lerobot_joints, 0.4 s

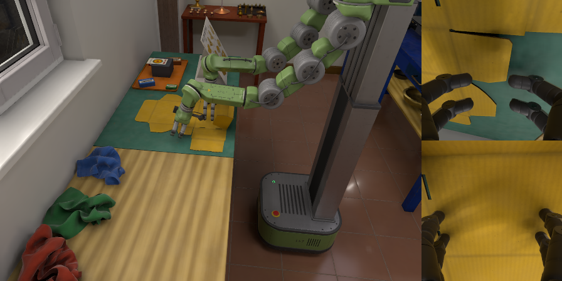R joints -19 20 18 59 41 -121 -30, 549 -35 15, 0 0 -100, 0 100 0, 126, tips 19 -72 147, 18 73 147, -18 73 146, -18 -72 147. L joints 1 31 2 62 36 -90 -64, 680 163 21, 34 -16 -93, 1 99 -17, 42, tips 18 27 129, 18 -32 130, -18 -32 131, -18 32 131. Torso joints 743. Base. Camera 419 1299 877, 7 -78 -62, -99 -11 2
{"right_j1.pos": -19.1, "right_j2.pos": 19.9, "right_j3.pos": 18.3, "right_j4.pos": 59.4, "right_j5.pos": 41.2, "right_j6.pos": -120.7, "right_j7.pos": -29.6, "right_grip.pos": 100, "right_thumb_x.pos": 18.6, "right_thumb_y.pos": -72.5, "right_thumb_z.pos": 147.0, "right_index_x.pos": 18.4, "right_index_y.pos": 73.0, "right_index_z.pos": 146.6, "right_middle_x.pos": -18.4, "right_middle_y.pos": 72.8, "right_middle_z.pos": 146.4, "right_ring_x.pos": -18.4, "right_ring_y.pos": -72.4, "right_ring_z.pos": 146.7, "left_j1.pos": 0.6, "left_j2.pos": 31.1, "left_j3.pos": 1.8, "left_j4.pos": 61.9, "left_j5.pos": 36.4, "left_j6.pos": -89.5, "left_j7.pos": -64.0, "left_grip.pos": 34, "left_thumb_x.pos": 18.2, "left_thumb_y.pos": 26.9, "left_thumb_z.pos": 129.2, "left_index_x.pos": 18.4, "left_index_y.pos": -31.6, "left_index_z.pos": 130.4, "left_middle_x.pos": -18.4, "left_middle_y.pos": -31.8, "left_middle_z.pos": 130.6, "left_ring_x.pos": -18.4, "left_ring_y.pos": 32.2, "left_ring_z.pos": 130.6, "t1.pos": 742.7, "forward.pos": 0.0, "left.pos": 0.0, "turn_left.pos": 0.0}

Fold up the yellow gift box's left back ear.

{"right_j1.pos": -19.0, "right_j2.pos": 20.1, "right_j3.pos": 16.9, "right_j4.pos": 58.8, "right_j5.pos": 39.8, "right_j6.pos": -118.1, "right_j7.pos": -31.1, "right_grip.pos": 91, "right_thumb_x.pos": 16.6, "right_thumb_y.pos": -66.5, "right_thumb_z.pos": 149.1, "right_index_x.pos": 18.4, "right_index_y.pos": 65.9, "right_index_z.pos": 148.9, "right_middle_x.pos": -18.4, "right_middle_y.pos": 70.7, "right_middle_z.pos": 147.7, "right_ring_x.pos": -18.4, "right_ring_y.pos": -69.6, "right_ring_z.pos": 148.5, "left_j1.pos": 1.0, "left_j2.pos": 31.7, "left_j3.pos": 0.9, "left_j4.pos": 60.4, "left_j5.pos": 35.7, "left_j6.pos": -87.3, "left_j7.pos": -65.5, "left_grip.pos": 38, "left_thumb_x.pos": 18.2, "left_thumb_y.pos": 31.2, "left_thumb_z.pos": 130.0, "left_index_x.pos": 18.4, "left_index_y.pos": -31.8, "left_index_z.pos": 130.1, "left_middle_x.pos": -18.4, "left_middle_y.pos": -32.4, "left_middle_z.pos": 130.2, "left_ring_x.pos": -18.4, "left_ring_y.pos": 32.3, "left_ring_z.pos": 130.5, "t1.pos": 741.8, "forward.pos": 0.0, "left.pos": 0.1, "turn_left.pos": 0.0}
